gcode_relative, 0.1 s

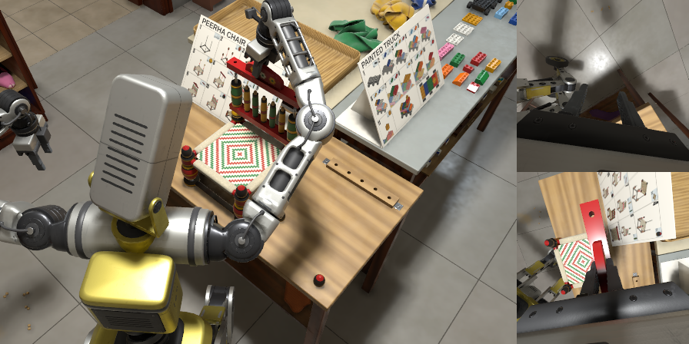R 542 -222 1084, 15 20 -97, 79 -61 0, 14. L 349 380 892, 0 0 -100, 100 6 0, 54. Base. Camera -456 -288 1899, 62 4 -78, 7 -100 0

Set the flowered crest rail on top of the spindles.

T1 G91 G1 X0.0 Y0.0 Z-5.9 A0.0 B0.0 C0.0 S0.0
